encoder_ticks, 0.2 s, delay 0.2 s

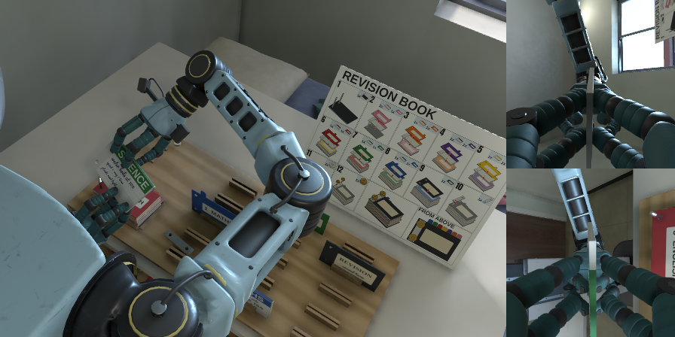R joints 84 16 -87 76 135 -88 73, 370 59 208, -66 41 -63, 67 -4 -74, 16, tips 19 -16 130, 19 16 131, -19 17 130, -19 -16 131. L joints 37 37 -116 107 -112 -93 105, 308 36 152, 66 -42 62, 67 -4 -74, 0, tips 18 7 130, 19 -8 130, -19 -8 131, -19 7 130. Torso joints 671. Base. Camera -67 -373 897, 60 24 -77, 47 -88 9
3003,2225,1057,2917,3583,1046,2876,16,19,-16,130,19,16,131,-19,17,130,-19,-16,131,2466,2464,723,3263,779,989,3248,0,18,7,130,19,-8,130,-19,-8,131,-19,7,130,671,0,0,2048

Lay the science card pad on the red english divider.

3026,2236,1067,2876,3579,993,2848,17,19,-16,131,19,17,131,-19,17,132,-19,-16,131,2463,2467,726,3270,789,990,3247,0,18,-17,115,19,25,107,-19,26,106,-19,-26,107,671,0,0,2048
